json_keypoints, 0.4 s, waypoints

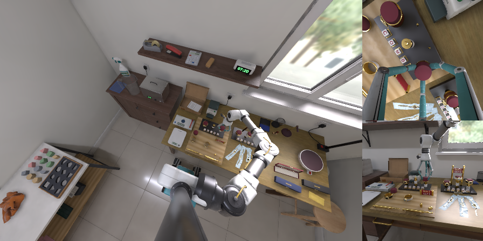R 613 -195 104, 0 0 -100, 52 -85 0, 43, tips 0 -27 199, 26 13 199, -24 14 199. Base. Camera 34 16 1258, 39 17 -91, 38 -92 0
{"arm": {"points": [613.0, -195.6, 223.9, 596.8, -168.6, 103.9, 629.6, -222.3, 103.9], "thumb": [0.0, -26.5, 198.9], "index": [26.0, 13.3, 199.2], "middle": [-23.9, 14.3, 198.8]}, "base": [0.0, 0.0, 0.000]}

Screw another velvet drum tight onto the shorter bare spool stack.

{"arm": {"points": [614.0, -195.6, 224.3, 623.5, -173.4, 104.4, 604.3, -217.3, 104.3], "thumb": [0.0, -12.2, 195.2], "index": [5.0, 4.3, 193.2], "middle": [-6.3, 4.1, 193.9]}}
